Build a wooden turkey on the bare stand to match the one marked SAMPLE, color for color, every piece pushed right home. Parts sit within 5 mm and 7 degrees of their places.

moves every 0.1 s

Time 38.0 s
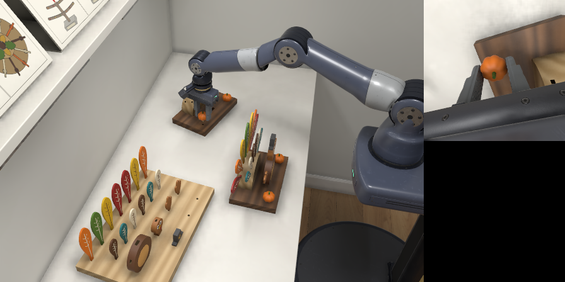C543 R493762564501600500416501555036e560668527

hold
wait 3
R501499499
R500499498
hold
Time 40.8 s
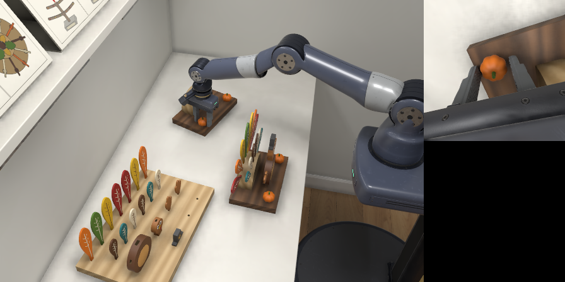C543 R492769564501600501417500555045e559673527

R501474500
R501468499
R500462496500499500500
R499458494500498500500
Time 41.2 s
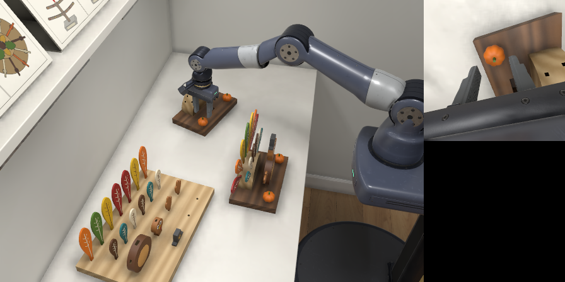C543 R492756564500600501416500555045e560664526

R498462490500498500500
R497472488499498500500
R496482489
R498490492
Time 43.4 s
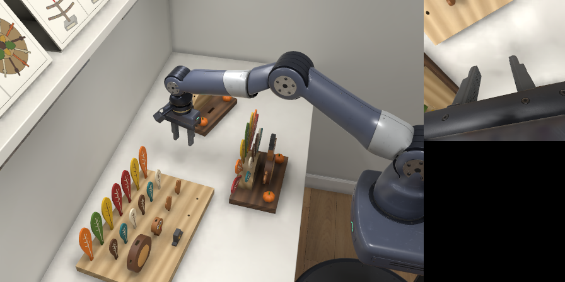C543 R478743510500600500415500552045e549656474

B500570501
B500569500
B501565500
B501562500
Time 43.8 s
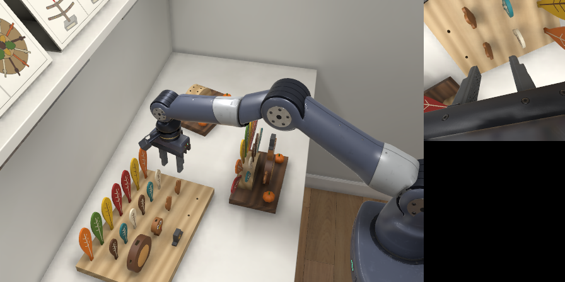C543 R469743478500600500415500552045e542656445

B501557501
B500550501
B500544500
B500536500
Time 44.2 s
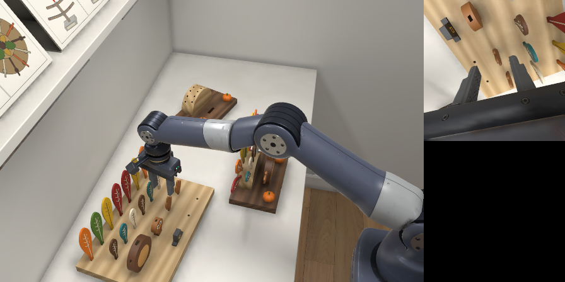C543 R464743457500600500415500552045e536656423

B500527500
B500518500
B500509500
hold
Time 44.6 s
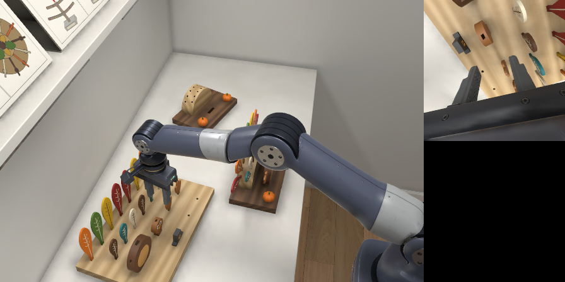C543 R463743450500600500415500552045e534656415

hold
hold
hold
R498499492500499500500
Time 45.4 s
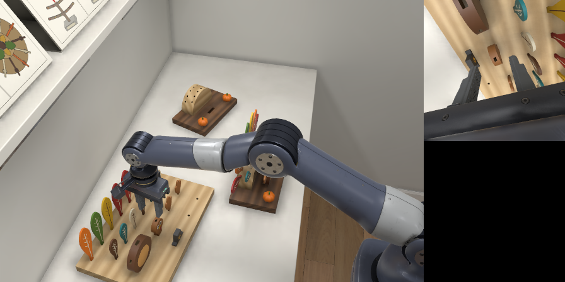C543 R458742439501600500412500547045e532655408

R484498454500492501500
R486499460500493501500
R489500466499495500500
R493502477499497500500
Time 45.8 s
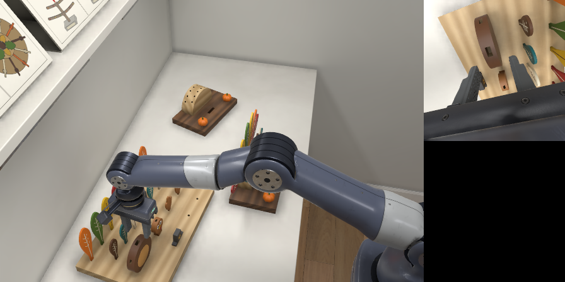C543 R451742420500600500407500537045e529656399

R496502486500498500500
hold
R500500499
hold
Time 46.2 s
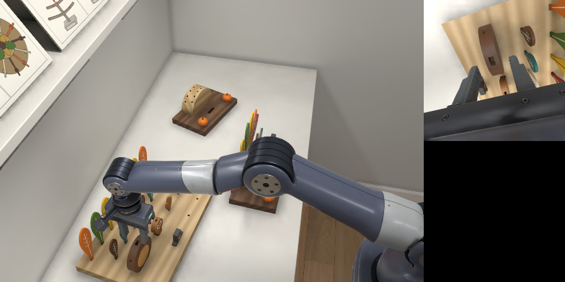C543 R450743417500600500407500536045e528657397

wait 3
R502499501
hold
R502499501
hold
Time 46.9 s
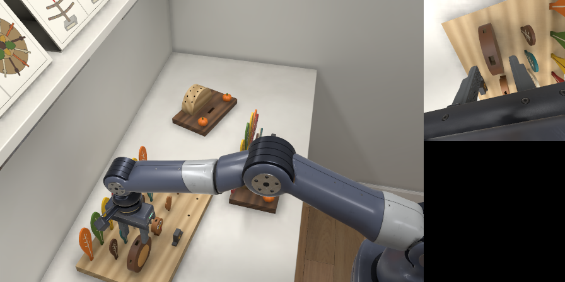C543 R450743418500600500407500536045e528657398

hold
hold
R502507500
R503516500
R503522500
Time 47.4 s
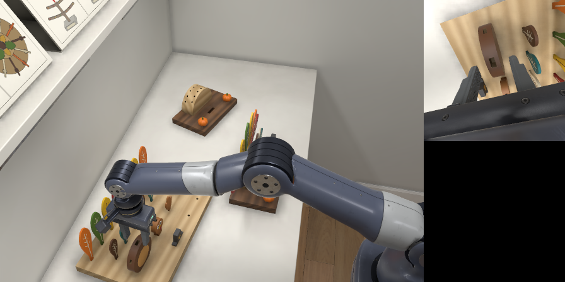C543 R450746418500600500407500536045e527658398

R502524500501500500500
R501519500
R501513500
R501505500
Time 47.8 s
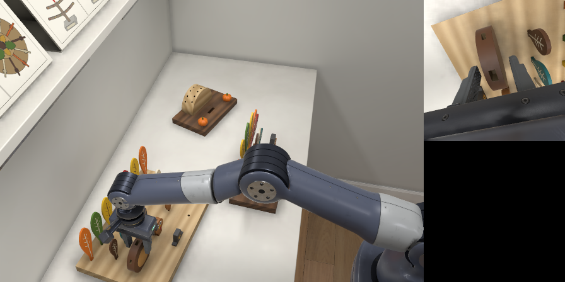C543 R451755417501600501407500536045e526662398

hold
hold
R501499501500500501460
R501499501500500501460
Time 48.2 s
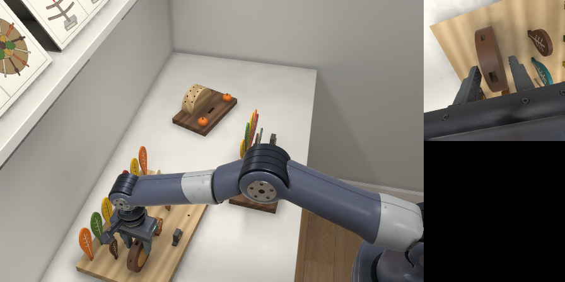C543 R451755418500600501407499536039e526662398

R501500500500501500460
R501500500500500500465
R501499500500500500500
hold
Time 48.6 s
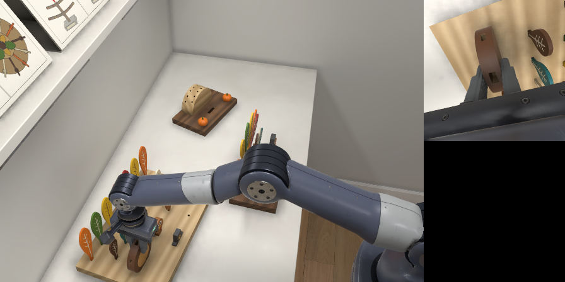C543 R451755417500600501407499537022e526662398

hold
hold
R501491500
R501481500
R502473500
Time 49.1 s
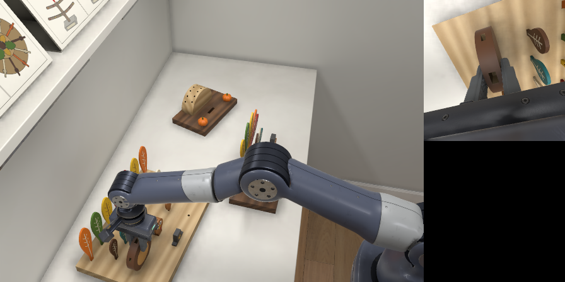C543 R451753417500600501407500537022e527660398

R503469502
R509466507500501500500
R518464514500502500500
R528469521500503500500
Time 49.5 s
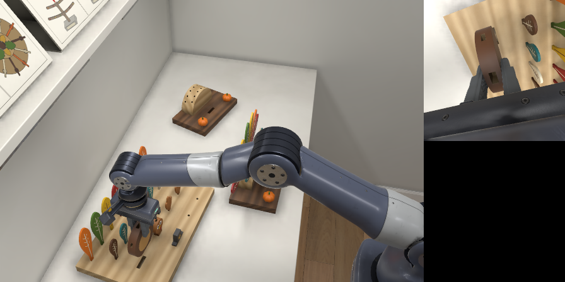C543 R454738420500600501408499538022e531649399

R534476526500504500500
R537483530499504499500
R537487529499504499500
R533490526500503500500
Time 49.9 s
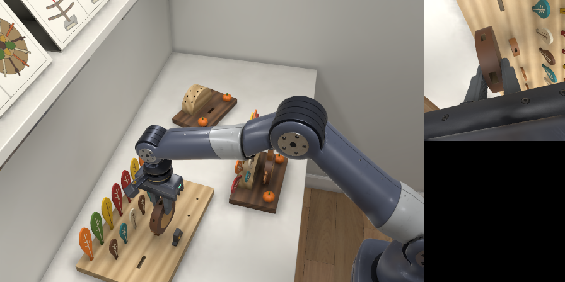C543 R468730431500600501410500543022e541636404

R527493521500502500500
R520496515500502500500
R512497509
R506497504
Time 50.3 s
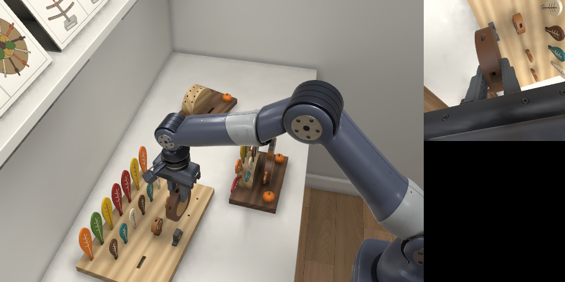C543 R478728439500600501411499546022e547630407

R503499501
hold
hold
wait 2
B500498500
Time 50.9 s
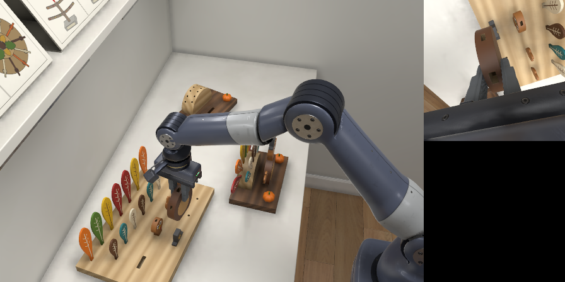C543 R479728439500600501411499546022e547630407

B500492500
B500483500
B500474500
B500466500
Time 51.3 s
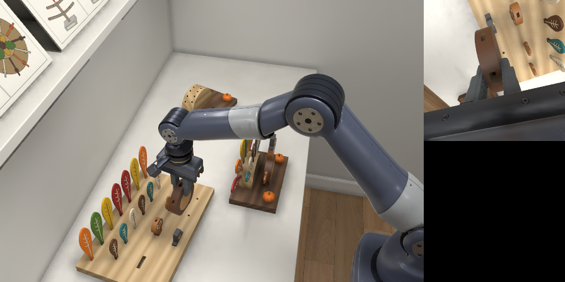C543 R480728445500600501411499546022e549630413

B500458500
B500451500
B500446500
B500441501
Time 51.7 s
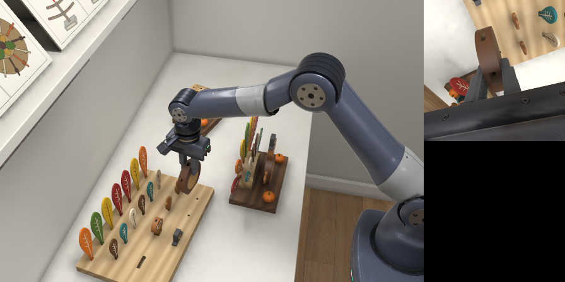C543 R484728462500600501411499546022e553630433

B500436501
B500433500
B500430500
B500429500
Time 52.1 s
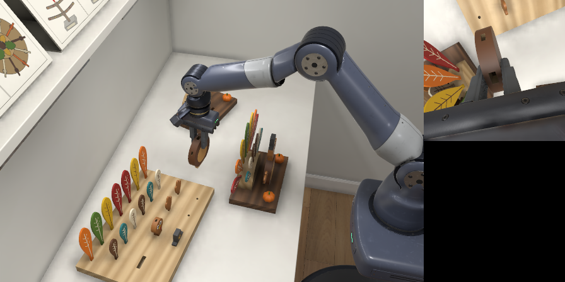C543 R492728493500600501411499546022e560630461

B500430500
B501430500
B501434500
B500436500
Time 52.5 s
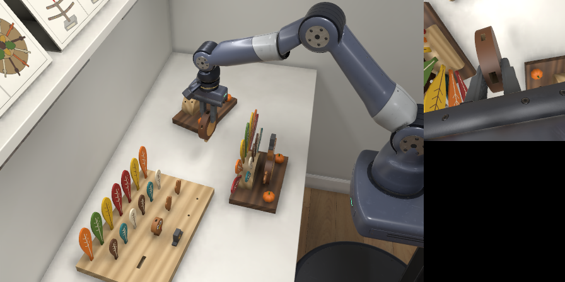C543 R498728522500600501411499546022e567630490

B500443500
B500448501
B500454500
B500461500
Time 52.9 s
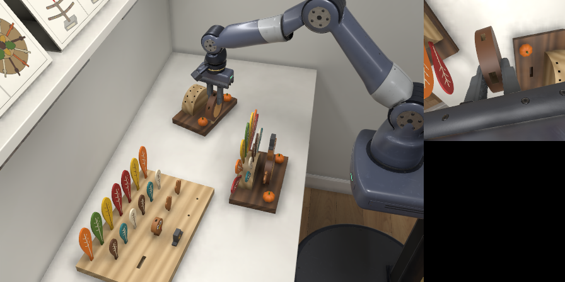C543 R504728545500600500411500546022e572630512

B500470500
B500479500
B500487500
hold
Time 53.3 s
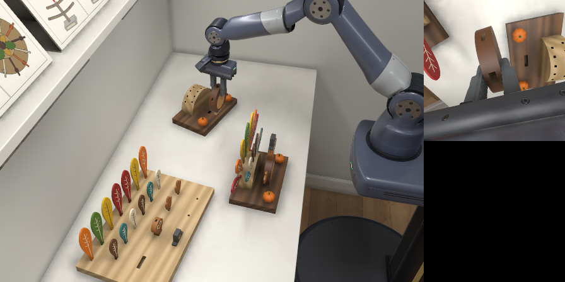C543 R506728554500600500411499546022e574630522

hold
hold
hold
hold
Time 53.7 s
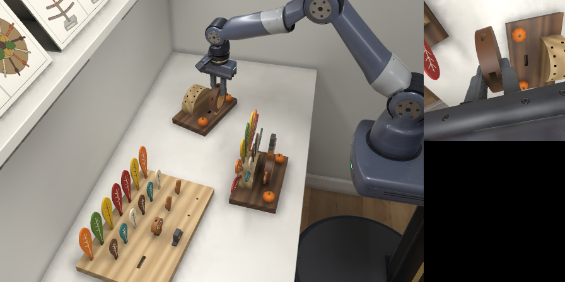C543 R506728554500600501411499546022e574630522

R500503508
R498509517500501500500
R495516529500503500500
R493521538500504500500
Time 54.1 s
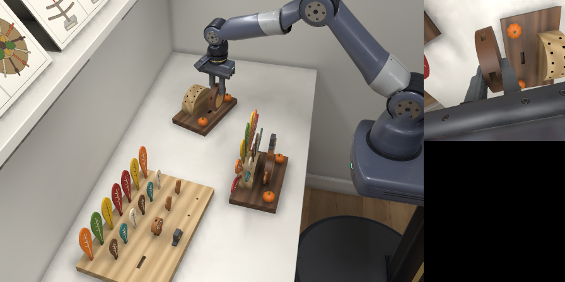C543 R505732561500600501412500547022e572635526

R493525544500505500500
R493525544500505501500
R494522538500504501500
R496519530500503500500
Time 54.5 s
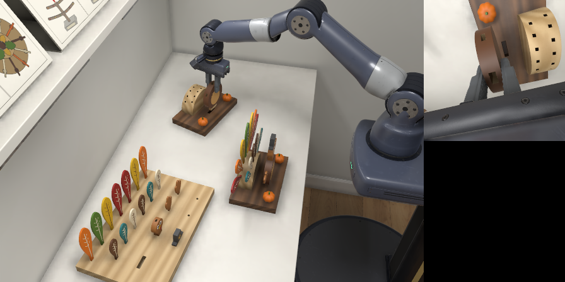C543 R502743579500600500415500553022e568651537

R497514520
R498509511
R500504504
R501501501
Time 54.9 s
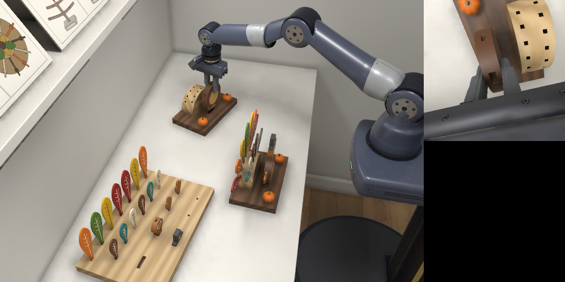C543 R501748585500600500416500554022e566659541

hold
hold
R500502499500501500500
R500505499
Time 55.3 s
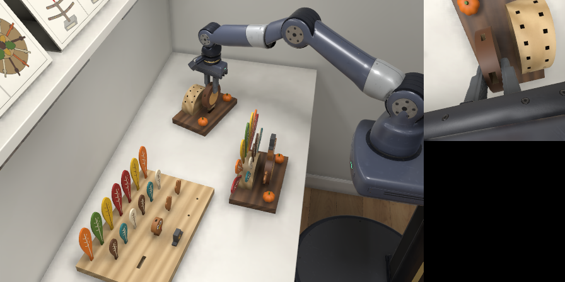C543 R501748586500600500416500555022e566660541

R500506499
R500506500
R501507500
R501507500
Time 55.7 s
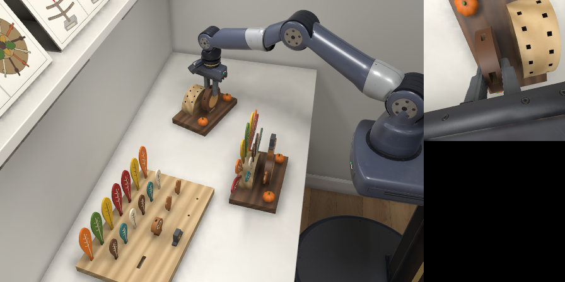C543 R500752585500600500417500555022e565662541

R501507500
R501508499
R501507499
R501506500
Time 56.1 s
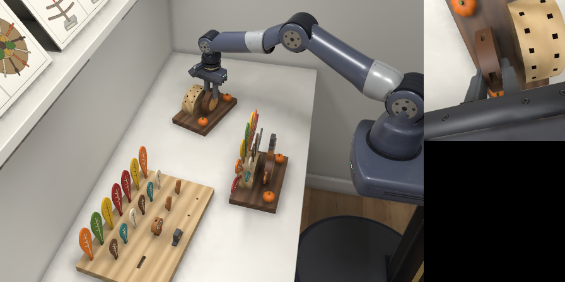C543 R500756585500600500417500555022e565664541

R501503500
hold
hold
R501501500500500501512
hold
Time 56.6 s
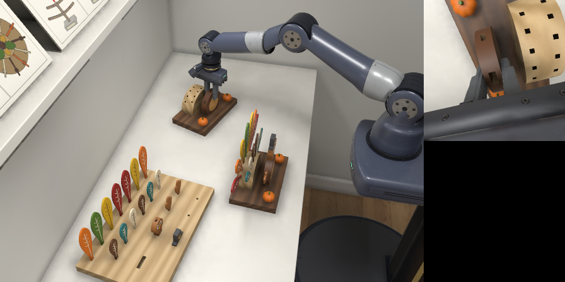C543 R500756585500600500417500555022e565664541

R501500500
R501496499
R501488499
R501480499500500500526
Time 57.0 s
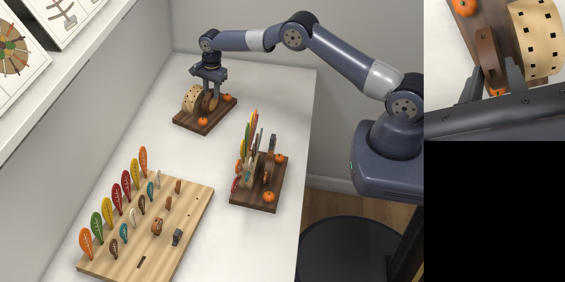C543 R500753585500600500417500555038e565662541

R500473494500499500500
R498470486500496500500
R493479470501489501500
R490491455502482503500
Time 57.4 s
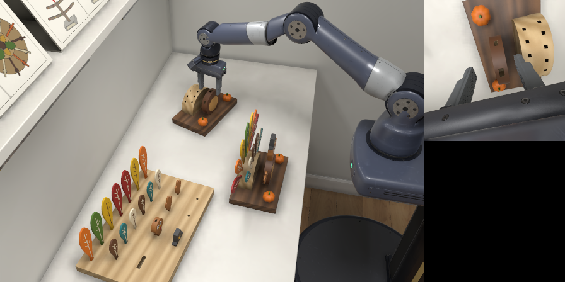C543 R499744579499600501413499549060e566654537

R488498445502478503500
R488500445502476503500
R488502447502474503500
R488502446503472503500
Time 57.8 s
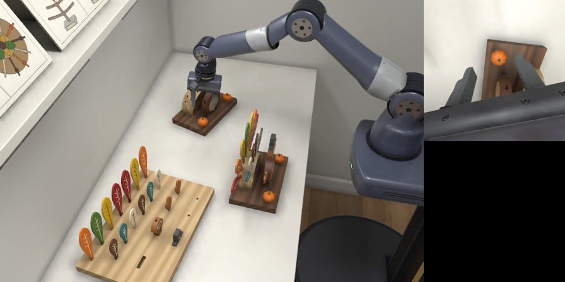C543 R492744553493600503401493509060e565645524

R488503446504471503500
R488504446504471503500
R488503448504471503500
R488504447505470503500
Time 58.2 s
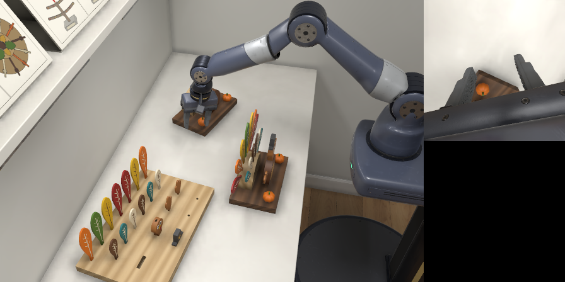C543 R486746530487599506407490465060e563641512

R488504447506470503500
R488504447506471503500
R488505447506472503500
R488506447506473502500
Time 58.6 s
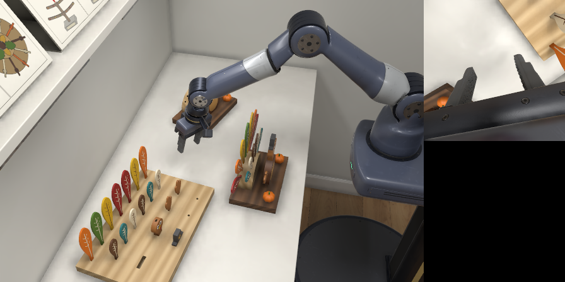C543 R480748506480598508431492428060e561641499

R488505448507475502500
R489505449506478502500
R490505453505482502500
R492506463504486501500
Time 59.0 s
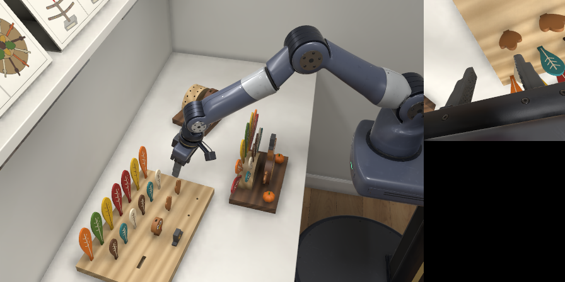C543 R475751488476596510454498411060e559645487

R495505474502491501500
R498503485501495500500
R499501494
R500500498500499500500
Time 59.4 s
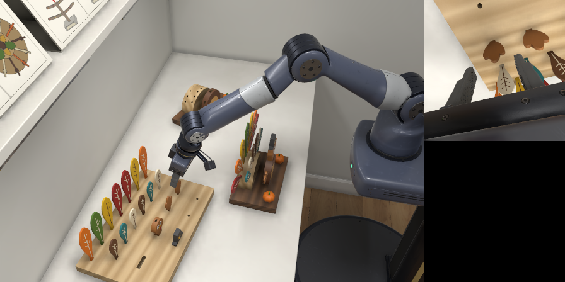C543 R473753479475596510463500407060e558649482

hold
hold
R499505501500500501500
R497511501
R497515501500500501500
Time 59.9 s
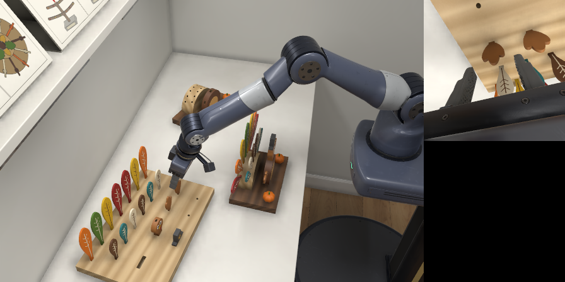C543 R472755479474596510463500407060e557651482

R498516501
R500515501
R501512501
R501509501
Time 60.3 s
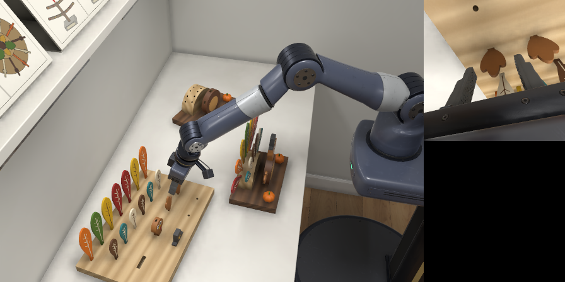C543 R471762480474596510463500407060e555655482

R501507501
hold
hold
R501499500500500501460
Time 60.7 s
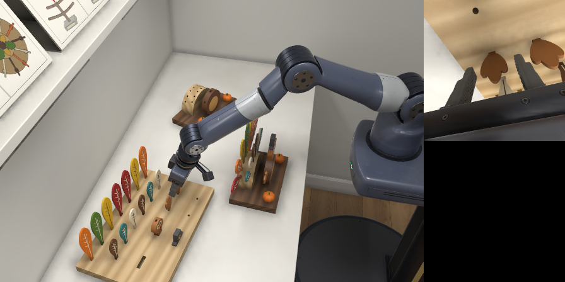C543 R471764480474596510463500407060e554656482

R501499500500500501460
R501499501500500500460
R501499501500500500460
R501499501500500500460
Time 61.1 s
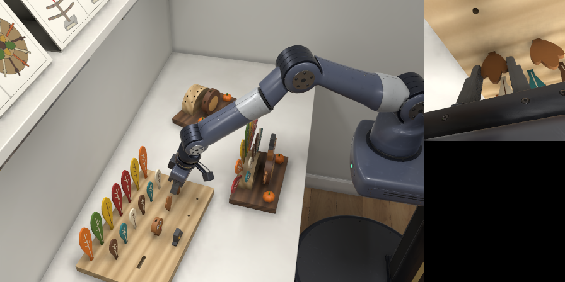C543 R471764480473596510463500407037e554656482

hold
hold
hold
R501490500
R501480500499500501500
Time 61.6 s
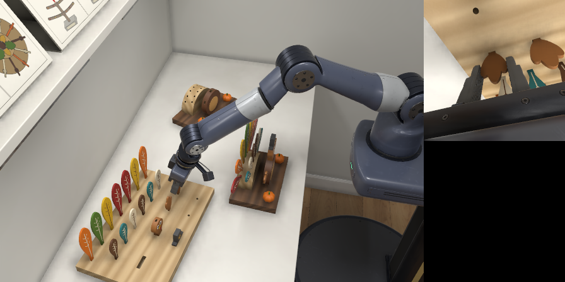C543 R471763480473596510463500407037e555655482

R501471501
R502469504
R507472518498501501500
R513478534495501502500
